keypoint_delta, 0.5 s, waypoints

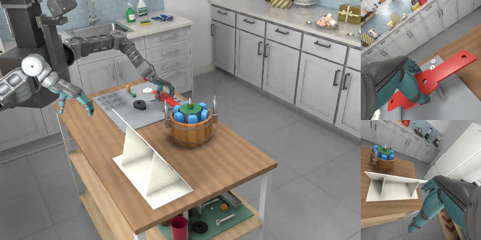R -429 641 1182, 0 100 0, 100 0 -5, 96, tips 15 -12 123, 21 106 124, 4 106 125, -13 107 122. L -140 958 1875, 2 100 -5, -85 -1 -52, 68, tips 15 -6 124, 21 -87 125, 4 -91 125, -12 -92 121. Base. Camera 1035, -3 51 86, 100 6 0

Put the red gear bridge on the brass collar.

R501500500500499499500499499 L501498500513501507488501491t500469496i499517499m500510499r500505500 B554444583
